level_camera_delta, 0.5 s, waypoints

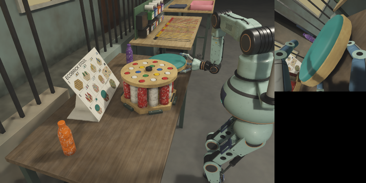R 317 668 1444, -86 6 51, 9 99 4, 129, tips 0 -73 147, 63 34 147, -63 37 147. Base. Camera 724, -2 54 84, 100 4 0

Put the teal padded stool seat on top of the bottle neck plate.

R503498507481502513499t500500500i500498500m500500500 B500500500
